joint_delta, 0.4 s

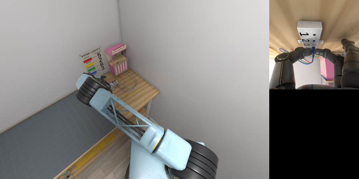R joints -61 79 -27 58 -15 50 18, 761 528 41, 46 -41 -79, 69 72 3, 4, tips 0 -17 158, 30 93 177, 0 11 161, -30 93 177. Torso joints 624. Camera 14 208 967, 60 4 -80, 7 -100 0

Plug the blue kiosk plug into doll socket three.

R516485523511512485476496t500509495i500500500m500486491r500501499
